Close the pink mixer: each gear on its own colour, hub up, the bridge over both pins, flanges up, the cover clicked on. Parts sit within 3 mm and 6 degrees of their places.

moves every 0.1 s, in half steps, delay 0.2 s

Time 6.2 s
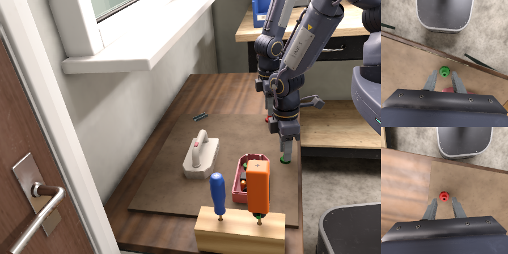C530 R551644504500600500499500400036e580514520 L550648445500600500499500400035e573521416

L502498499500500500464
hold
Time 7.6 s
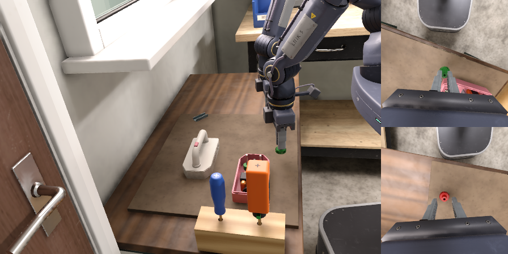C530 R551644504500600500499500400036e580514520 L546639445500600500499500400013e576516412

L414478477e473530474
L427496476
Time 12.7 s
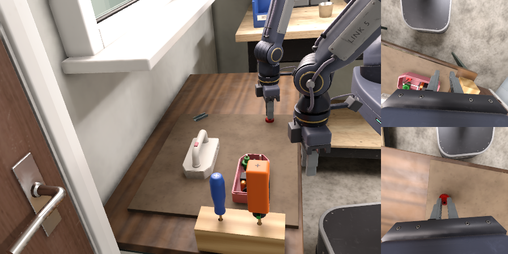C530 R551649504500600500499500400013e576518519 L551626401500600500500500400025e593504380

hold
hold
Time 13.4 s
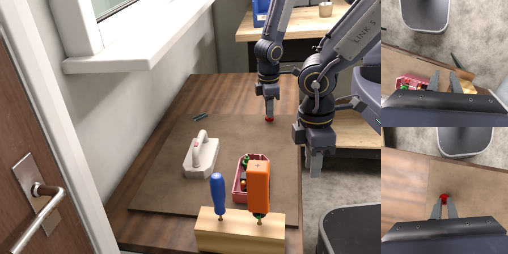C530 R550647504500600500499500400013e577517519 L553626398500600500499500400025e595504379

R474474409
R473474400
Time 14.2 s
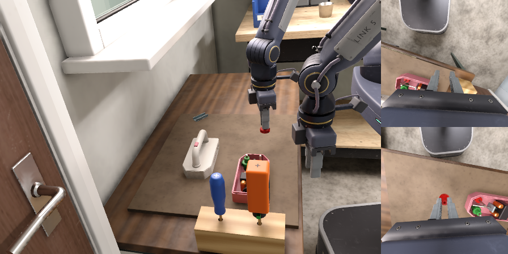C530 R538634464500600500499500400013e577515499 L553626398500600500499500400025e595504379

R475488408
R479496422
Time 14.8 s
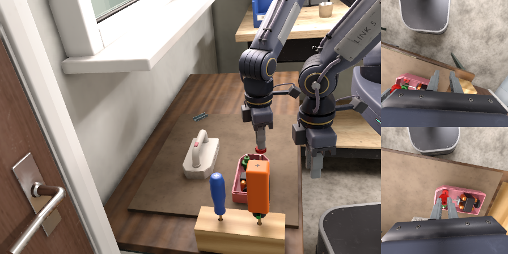C530 R531633437501600500499500400013e573524481 L553626398500600500499500400025e595504379

hold
hold
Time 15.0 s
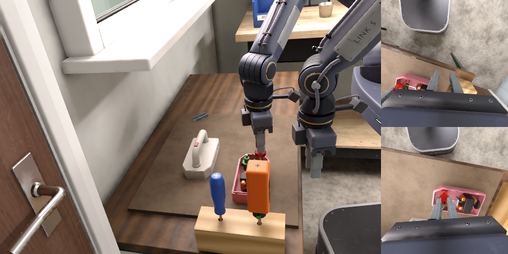C530 R530634437500600500499500400013e573525480 L553626398500600500499500400025e595504379

hold
hold
hold
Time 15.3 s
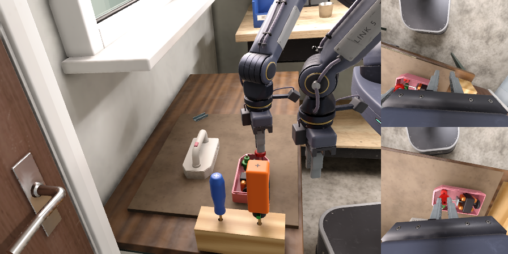C530 R530634437500600500499500400013e573525480 L553626398500600500499500400025e595504379

R502498503
hold
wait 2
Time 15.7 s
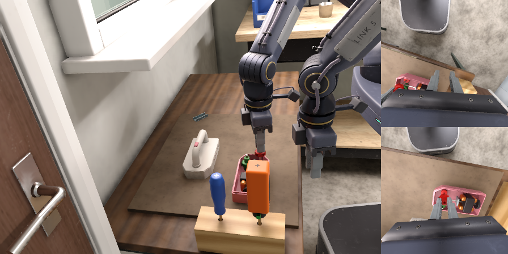C530 R530634437500600500499500400013e573525480 L553626398500600500499500400025e595504379

R502500503
R503502505
R503506505
R504508502
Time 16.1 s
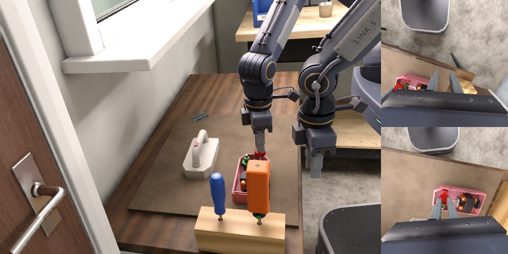C530 R530634437500600500499500400013e573525481 L553626398500600500499500400025e595504379

R503510501
R501514502
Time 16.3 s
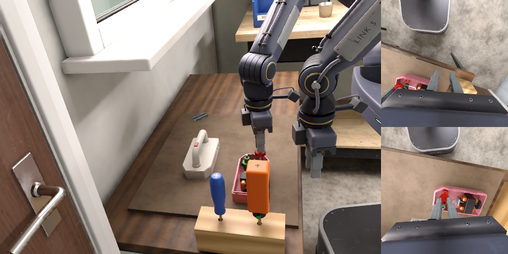C530 R530634438500600500499500400013e572525481 L553626398500600500499500400025e595504379

R502522503
R502528503
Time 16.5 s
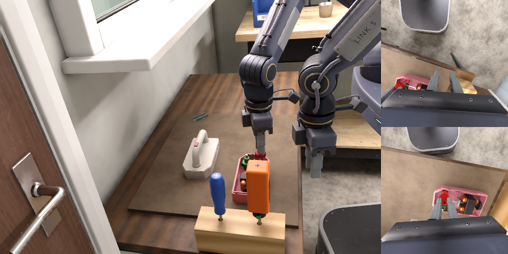C530 R530635437500600500499500400013e572526480 L553626398500600500499500400025e595504379

R502526503
R502522503
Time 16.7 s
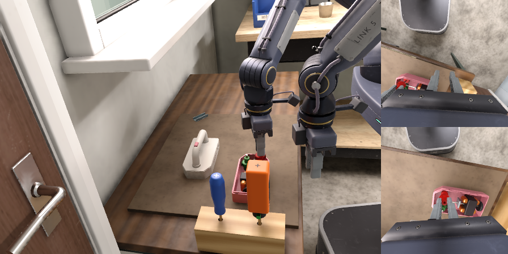C530 R530638437500600500499500400013e571527480 L553626398500600500499500400025e595504379

R504516502
R504512502
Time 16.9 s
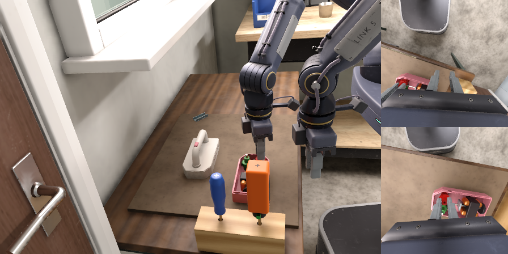C530 R530640437500600500499500400013e570529479 L553626398500600500499500400025e595504379

hold
hold
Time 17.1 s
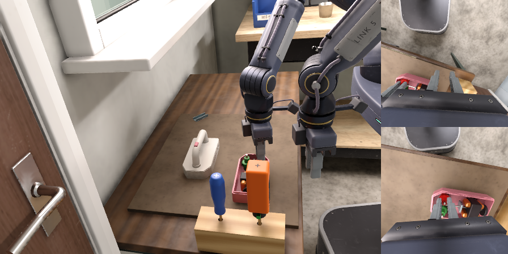C530 R530643437500600500499500400013e570530479 L553626398500600500499500400025e595504379

R502500503500500500512
hold
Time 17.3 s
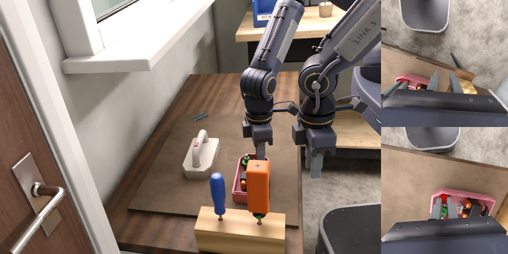C530 R530644437500600500499500400013e570531478 L553626398500600500499500400025e595504379

hold
hold
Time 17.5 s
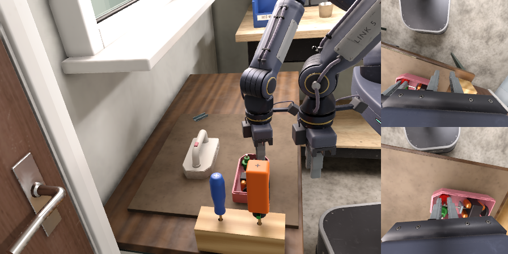C530 R530644438500600500499500400015e570531478 L553626398500600500499500400025e595504379

hold
hold
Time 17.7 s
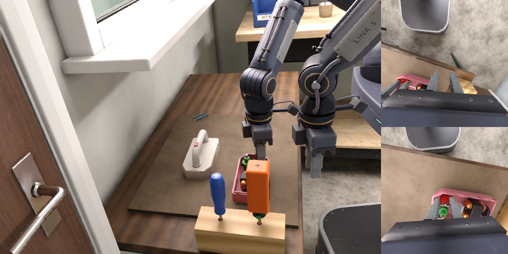C530 R530644438500600500499500400025e570531479 L553626398500600500499500400025e595504379

hold
R502498499
hold
R502498499
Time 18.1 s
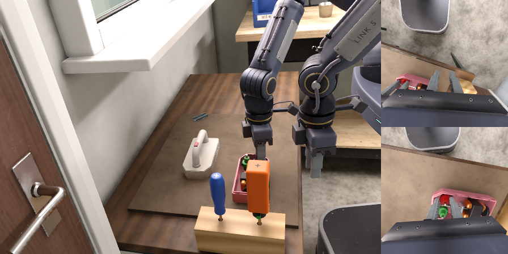C530 R530644438500600500499500400025e570531479 L553626398500600500499500400025e595504379

hold
hold
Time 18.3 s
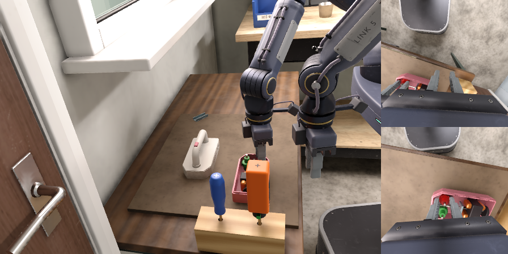C530 R530644437500600500499500400025e570531478 L553626398500600500499500400025e595504379

hold
R502476503500500500515
R499456510
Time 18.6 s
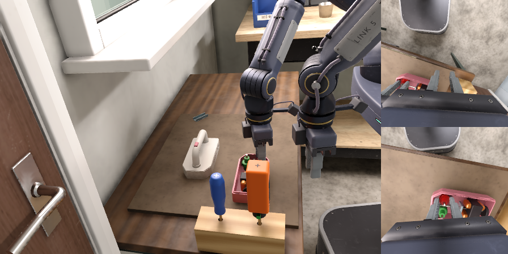C530 R530644437500600500499500400025e570531478 L553626398500600500499500400025e595504379

R489452528500498500500
R479462550500494500500
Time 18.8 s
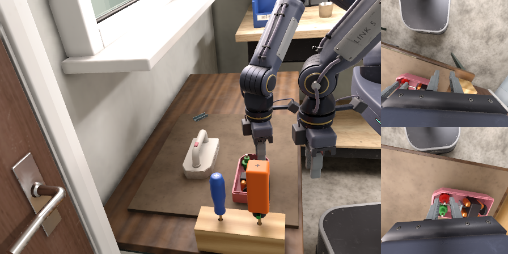C530 R530641438500600500499500400025e570530479 L553626398500600500499500400025e595504379

R470472574500488500500
R462484588500484500500
